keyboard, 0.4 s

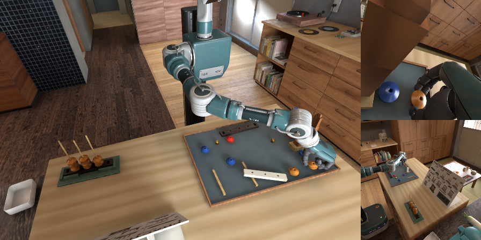R 449 621 465, 1 100 0, 98 -1 -21, 28, tips 15 25 125, 24 68 126, 6 69 125, -10 40 66, -22 39 60. Base. Camera 1444, -4 64 77, 100 6 0

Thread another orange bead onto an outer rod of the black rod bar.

> a41 r32 w2 e4 x2
